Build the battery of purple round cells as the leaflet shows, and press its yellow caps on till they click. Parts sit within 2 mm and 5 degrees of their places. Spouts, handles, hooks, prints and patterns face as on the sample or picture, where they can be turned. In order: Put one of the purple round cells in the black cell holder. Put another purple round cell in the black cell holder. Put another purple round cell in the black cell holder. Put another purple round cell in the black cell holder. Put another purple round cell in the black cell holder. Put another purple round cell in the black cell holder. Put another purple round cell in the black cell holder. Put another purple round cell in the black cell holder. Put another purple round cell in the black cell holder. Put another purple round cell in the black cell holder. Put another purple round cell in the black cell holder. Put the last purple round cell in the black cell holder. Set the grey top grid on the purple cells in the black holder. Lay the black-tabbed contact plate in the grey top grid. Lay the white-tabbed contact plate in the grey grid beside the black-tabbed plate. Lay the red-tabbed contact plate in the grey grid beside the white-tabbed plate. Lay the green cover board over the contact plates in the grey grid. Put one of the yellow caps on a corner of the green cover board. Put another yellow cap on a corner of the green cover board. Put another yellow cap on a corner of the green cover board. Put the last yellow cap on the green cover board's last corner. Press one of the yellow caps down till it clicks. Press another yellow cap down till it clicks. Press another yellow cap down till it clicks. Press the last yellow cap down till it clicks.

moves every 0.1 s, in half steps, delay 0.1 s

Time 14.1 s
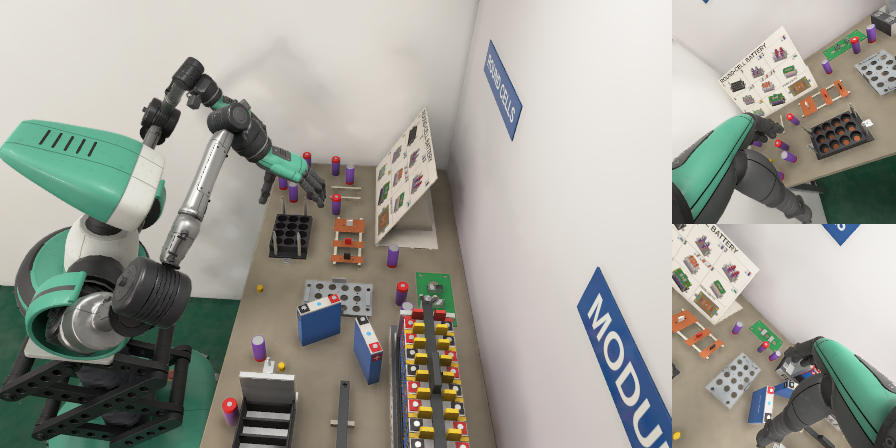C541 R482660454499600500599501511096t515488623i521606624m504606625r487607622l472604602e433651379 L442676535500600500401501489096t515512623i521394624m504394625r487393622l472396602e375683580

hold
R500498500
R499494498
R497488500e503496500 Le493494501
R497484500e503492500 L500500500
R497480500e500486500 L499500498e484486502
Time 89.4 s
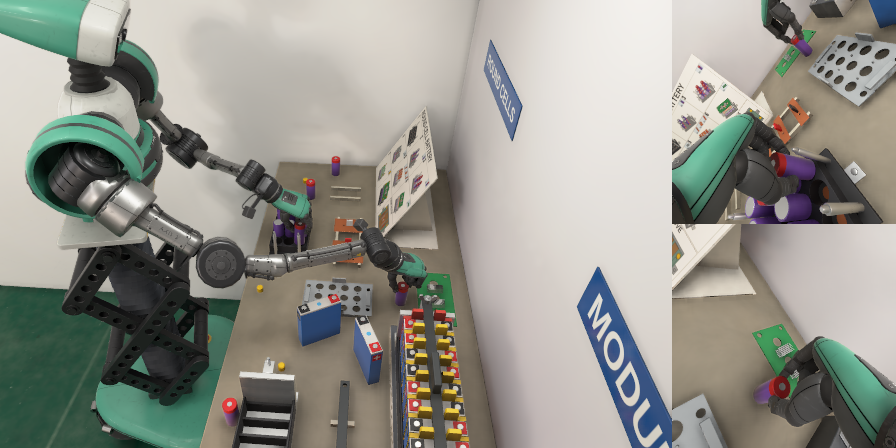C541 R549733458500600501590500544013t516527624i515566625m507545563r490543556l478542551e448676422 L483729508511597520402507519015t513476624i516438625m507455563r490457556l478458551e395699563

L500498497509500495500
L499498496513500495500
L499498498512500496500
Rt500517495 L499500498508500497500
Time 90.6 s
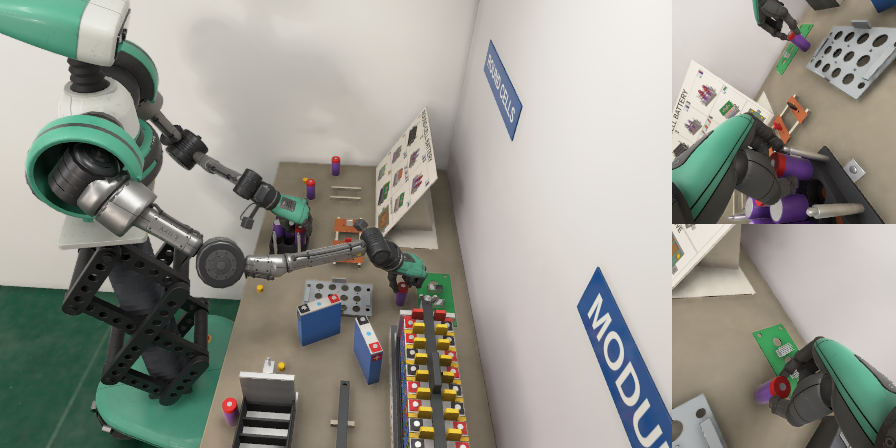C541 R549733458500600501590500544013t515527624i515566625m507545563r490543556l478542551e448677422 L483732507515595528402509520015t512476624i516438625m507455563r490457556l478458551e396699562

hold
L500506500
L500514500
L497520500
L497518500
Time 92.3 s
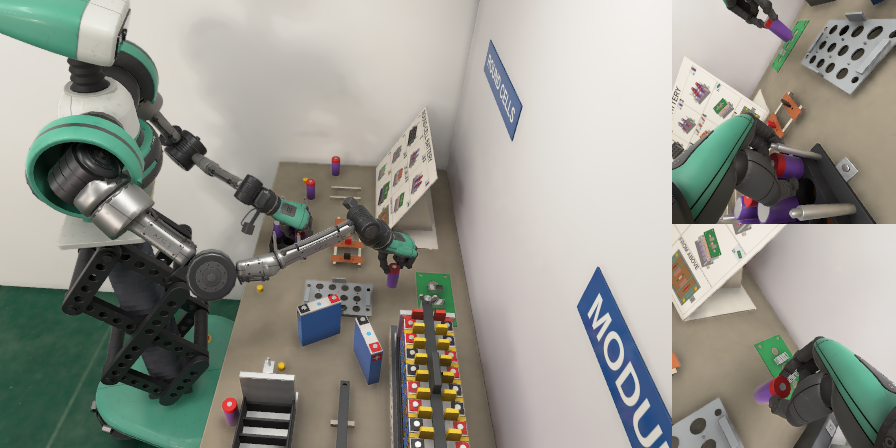C541 R541719463500600500591499542013t515527624i515566625m507545563r490543556l478542551e444679415 L483736507515595528402509520019t512479624i516435625m507455563r490457556l478458551e395700562

R404472559501508502500 L499456506500502500500t502507500i499488500m500502507r500500505l500501503
R403476558500510503500 L501434527498510501500t502503500m499501507r500501504l501501505
R402480559498510501500 L505424552496518505500m499500506r500500506l501501504
R403480561500510500500 L505438578495528509500t501499500i500499500l501501504
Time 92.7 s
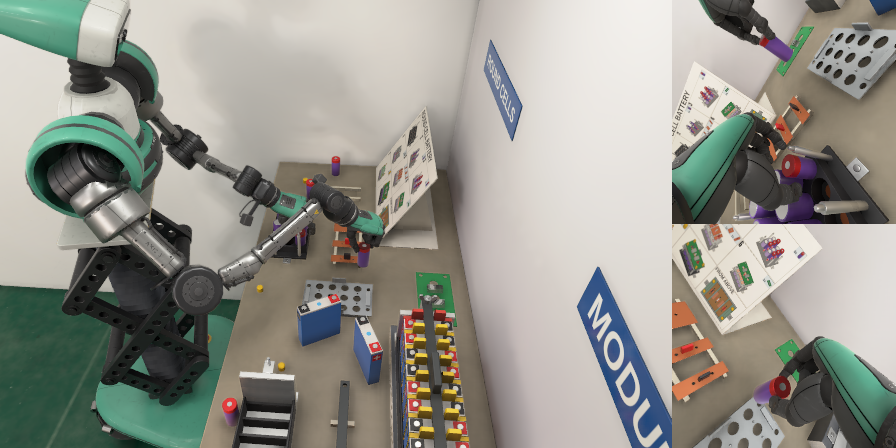C541 R522712474500600501593499536013t515527624i515566625m507545563r490543556l478542551e437685411 L483728509515595527403509522032t514487624i515422625m507457570r490459560l478460555e396699564

R403480561501510502500 L507458591494534512500r500500504l500500502e491458593
R403480561500510503500 L507478593494538512500l500500501e485452595
R403480561500510503500 L508488588493538511500l500500501
R402482559501510502500 L507496583491538512500
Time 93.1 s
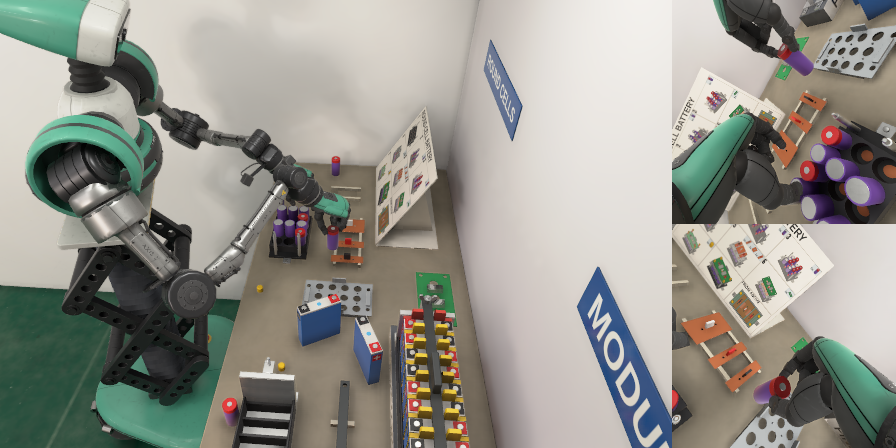C541 R502708486500600501595499530013t515527624i515566625m507545563r490543556l478542551e432689413 L484718526514597521410504543032t515486624i515421625m506456574r490459565l479461559e394691581

R402482559500508500500 L507498583491538512500
R402486559498508501500 L507498583491538512500
R404494559498508501500 L507500583493538513500
R409512556501508502500 L508502585493538513500
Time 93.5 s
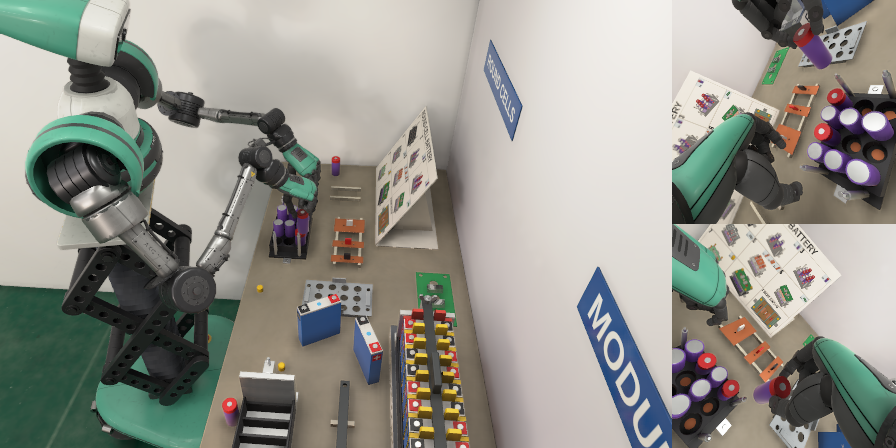C541 R482705498501600501597499524013t515527624i515566625m507545563r490543556l478542551e429694420 L485718542510599512425500566032t515486624i515421625m506456574r490459566l479461560e391682594

R420530550 L509506587491538512500
R445542533498502501500 L509512592491538512500
R472542517e486508498 L510520594493536511500
R491528505 L508530572495526506500
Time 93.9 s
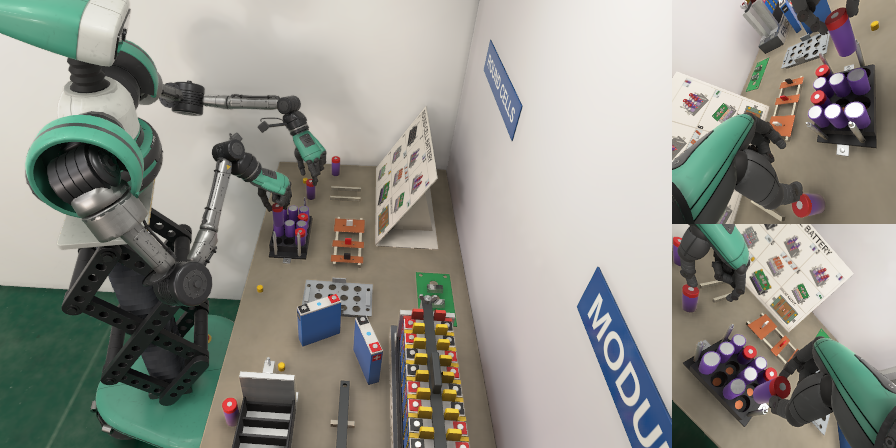C541 R466710508500600500598500520013t515527624i515566625m507545563r490543556l478542551e424698427 L487719560504600505445498583032t515486624i515421625m506456574r490459566l479461560e393676598

R498512501501500502500 L506536543498514504500
L500526520
hold
hold
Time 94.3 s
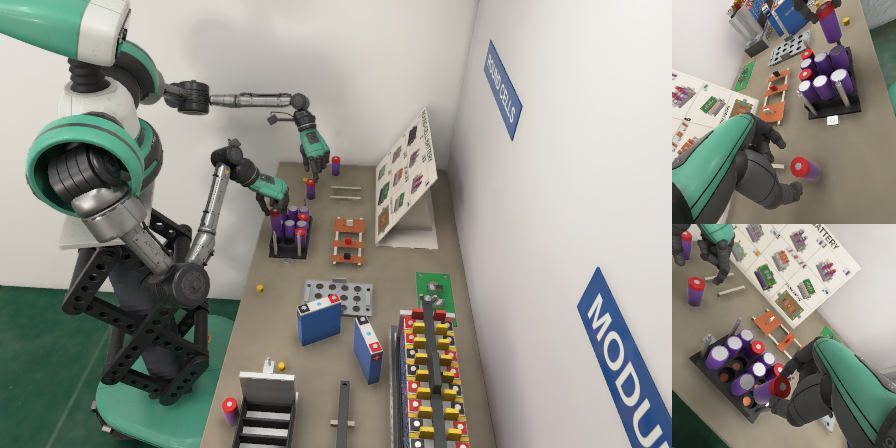C541 R465714508500600501598500520013t515527624i515566625m507545563r490543556l478542551e423699426 L488725571500600501456499590032t515486624i515421625m506456574r490459566l479461560e397676597

hold
L499500498500502500500
hold
Rt503517495
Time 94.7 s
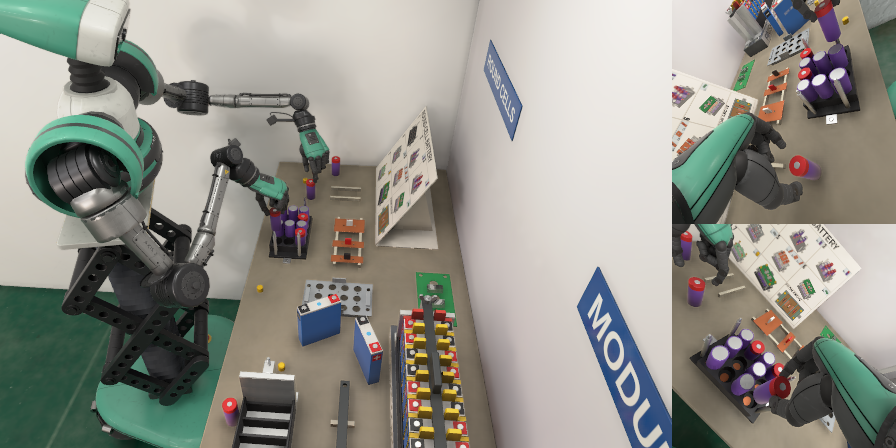C541 R465714508500600501598500520013t515527624i515566625m507545563r490543556l478542551e423699426 L487725571500600502456499590032t515486624i515421625m506456574r490459566l479461560e397676597

R499498498
hold
hold
hold
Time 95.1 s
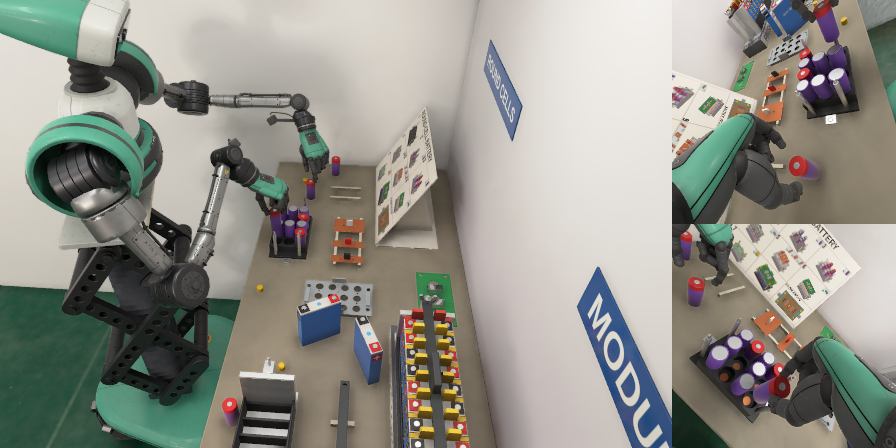C541 R465714508500600501598500520013t517527624i515566625m507545563r490543556l478542551e423699426 L487725571500600502456499590032t515486624i515421625m506456574r490459566l479461560e397676597

R499500498497500500500 L502514499t500495500i500505500
R499506498496500501500 L499528498
R499518498 L499536498498498501500t500495500i500505500
R500530500 L497532500t500496500i500505500
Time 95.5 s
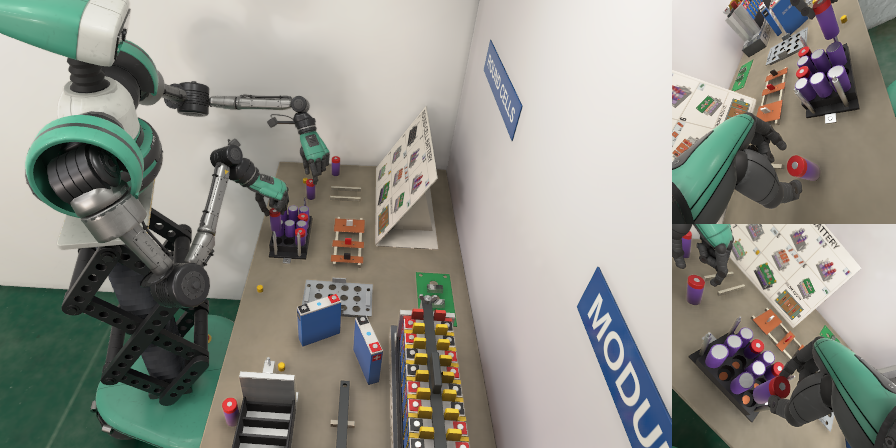C541 R465714508500600499598501520013t517527624i515566625m507545563r490543556l478542551e423699426 L487728571501600502456499590027t515482624i515424625m506456574r490459566l479461560e397676596

R500540500 L500520500t500496500i500505500
R499544498t500516495 Lt500496500i500505500
R499546498 Lt500496500i500505500
R500544500 L499498498t500496500i500505500
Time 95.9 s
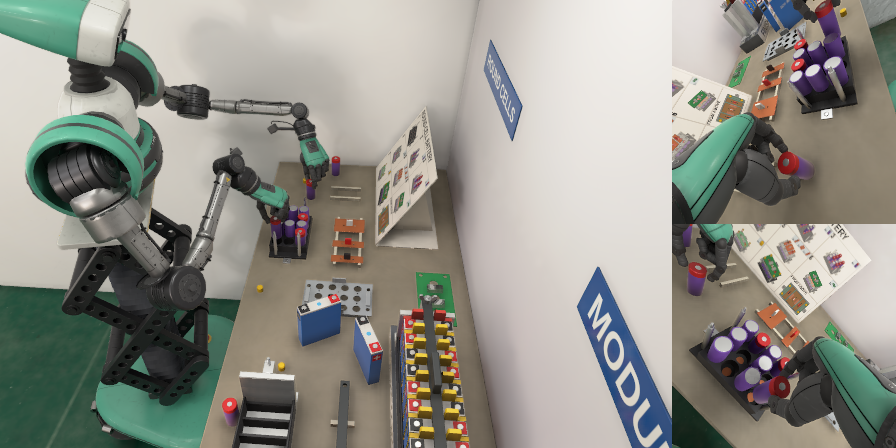C541 R465722508499600498598501520013t517527624i515566625m507545563r490543556l478542551e421699424 L487733571500600501456499590020t515478624i515430625m506457574r490459566l479461560e397678595

R500542500 Lt500496500i500505500
R500536500 Lt500501500i500505500
R500520500 Lt500496499i500505499
Lt501489497i501510497m500500498r500500498l500500498
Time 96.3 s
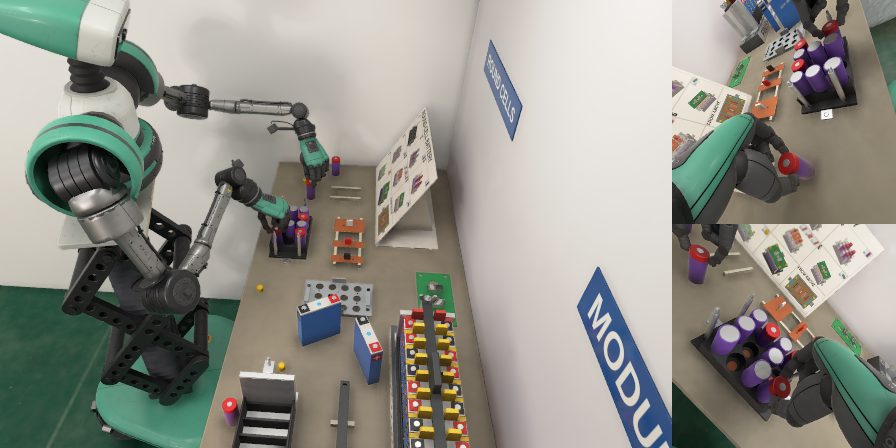C541 R465730508499600499598501520013t516527624i515566625m507545563r490543556l478542551e418700423 L487733571500600501456499590016t515476625i515433626m506457574r490459566l479461560e397678595

R499500498 Lt502481495i502515495m500500497r500500497l501500497
Li502515495m500500497
Lt501482495i502516495m500500497r500500497l501499497
Lm500500497r500500497
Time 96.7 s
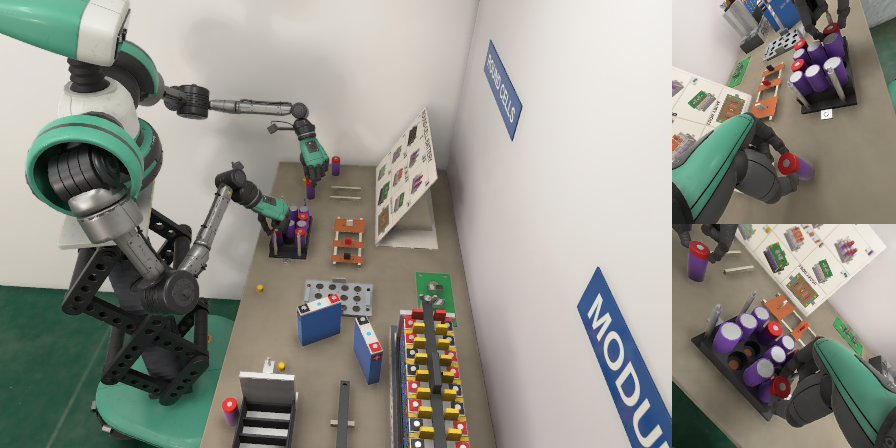C541 R465731508499600499598501520013t516527624i515565625m507545563r490543556l478542551e418700422 L487733571500600501456499590014t515474624i515435625m506456571r490460563l479461557e397678595

R500502500t501509498i501491498 Lm500500497l500500498
Rt500499500i500499500 Lm500500497r500500497l500500498
Ri500501500 L500486500
Rt500499500i500502500 L500466500m500500497r500499497l500499498
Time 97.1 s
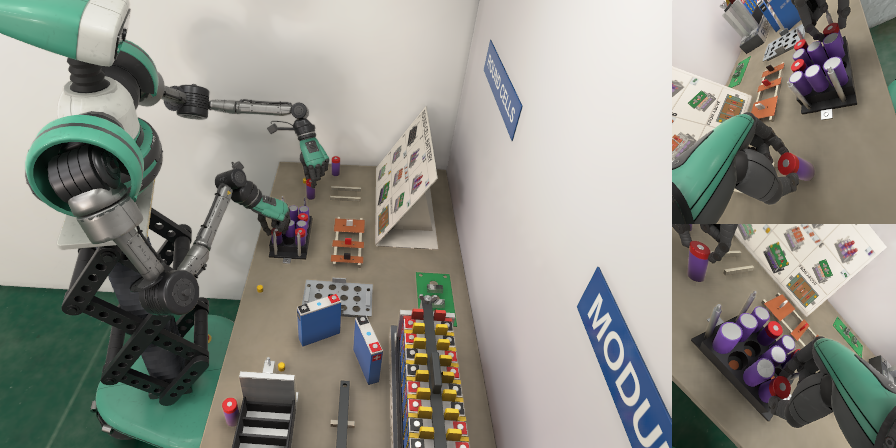C541 R465731508499600499598501520014t516526624i515566625m507545563r490543556l478542551e418700422 L487733571500600501456499590013t515474624i515435625m506456568r490460560l479460555e397678595

Rt500499500i500502500 L495438491500496500500
R500498500t500498500i500503500 L489416476500486500500m500500497l500499498
R499486498t500491500i500509500m500499504r500500503l500499503 L480412458500476500500m500499498r499499499
R499466498t500490500i500511500m500498507r500499504e514494502 L470424442500468500500
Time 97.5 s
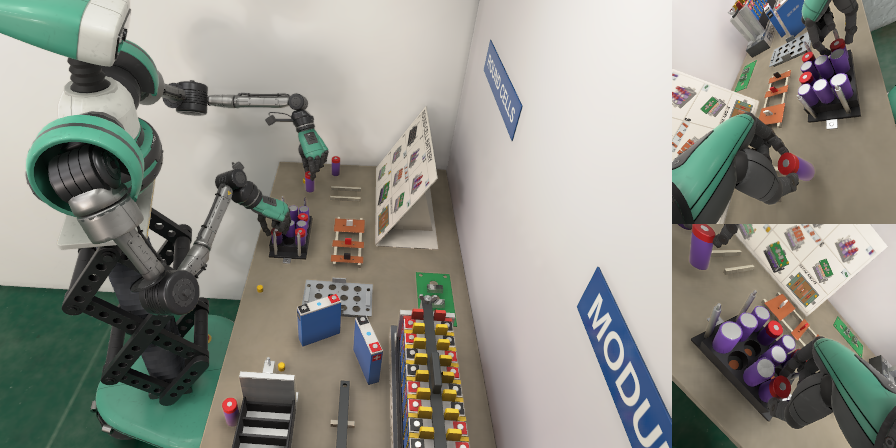C541 R465732508499600499598501520018t516524624i515569626m507545563r490543556l478542551e418700422 L486722568500600501452499588013t514474624i515435625m506456564r491459557l479459552e395675598

R506446485i500508500m500498507r500498507l501498506 L466442433498462501500
R519434462503502500500t499497500m499500506l500499503 L465454429498460501500r500499499l500499499
R532438434503504500500m499500505r500500504l500500503 L466466427498460501500
R541452412503504500500r500500502l500500502 L465474426498460501500
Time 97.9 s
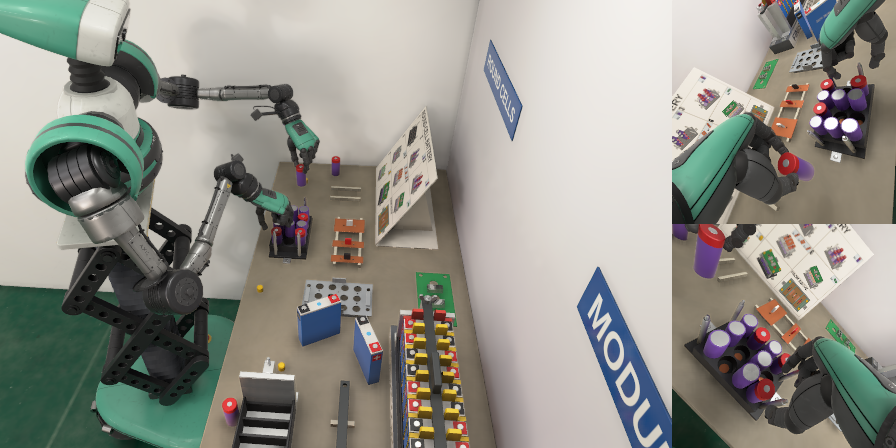C541 R466722505499600499598501519031t516514624i515579626m507543570r490541562l478540556e421699421 L480709556500600501432499573014t514474624i515435625m506455563r490458556l478459551e388673602

R545468402503504500500m500500502r500500502 L464480424500460500500
R547476397506504501500 L462486418500460500500
R548480396506504501500r500500502l501500501e485462413 L460496417498460501500
R548480396504506499500e485456415 L459514415498462501500
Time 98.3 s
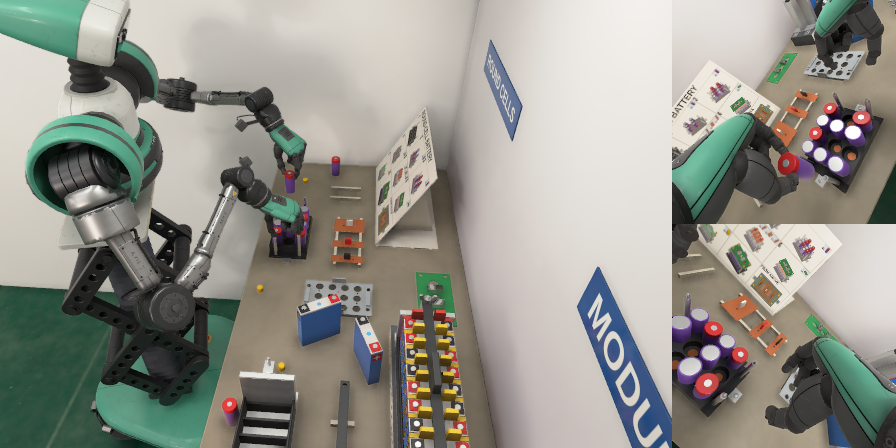C541 R475715486499600502599501516032t515514624i515579626m506543574r490541565l478540558e420694406 L473705541501600502414500551014t514474624i515435625m506455563r490457556l478458550e386676601

R546480396504506499500 L466530427500470500500
R543482396506506501500l500499501 L480540455500484500500
R536480393506506501500 L491536482
R526480391506506501500 L496520495
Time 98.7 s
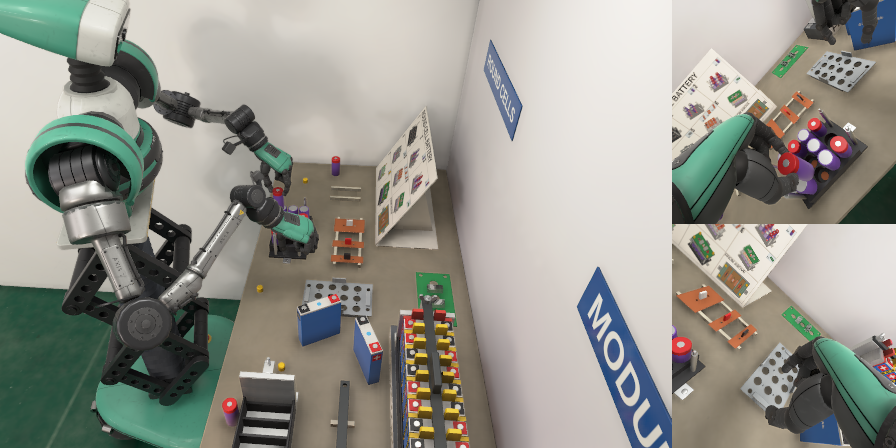C541 R485711465499600506599500513032t515514624i515579626m506543574r490541566l479540559e416685389 L467710526500600501405500532014t514474624i515435625m506455563r490457556l478458550e387684594

R515480389506506501500
R504480388506506501500
R492478389507506499500e427438445
R482476392507506499500e411472470
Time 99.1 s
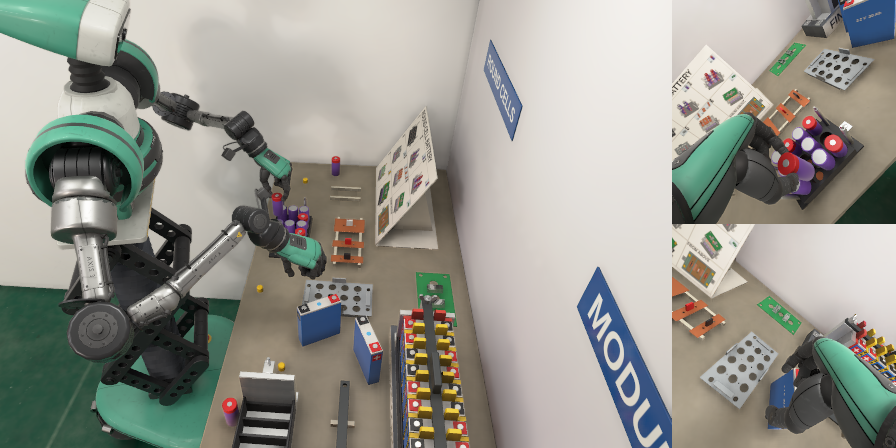C541 R489707442499599511600500508032t515514624i515579626m506543574r490541566l478539559e406671374 L466713526500600501405500532014t514474624i515435625m506455563r490457556l478458550e386685593

R470478394504506499500
R462478393504508499500
R450482394506508501500
R441482399504506502500
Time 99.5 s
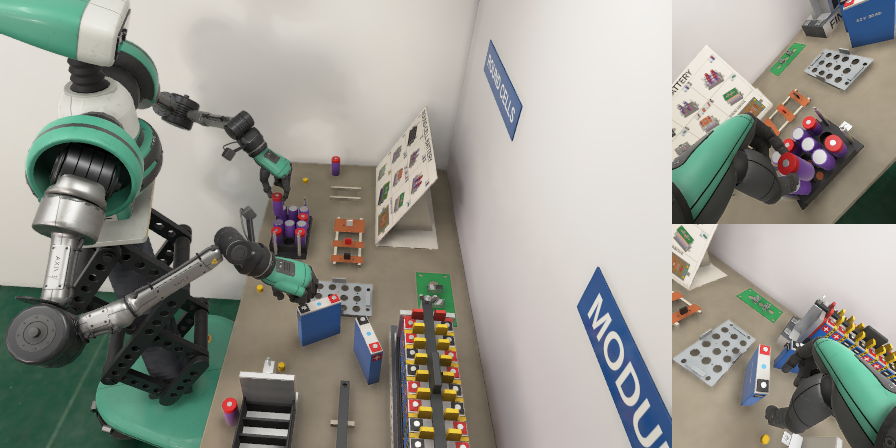C541 R484702421500599516600499504032t515514624i515579626m506543574r490541566l478539560e386670371 L466713526500600501405500532014t514474624i515435625m506455563r490457556l478458550e386685593

R437482402504506502500
R432482406504506502500
R430484407507506502500
R430486407505506504500
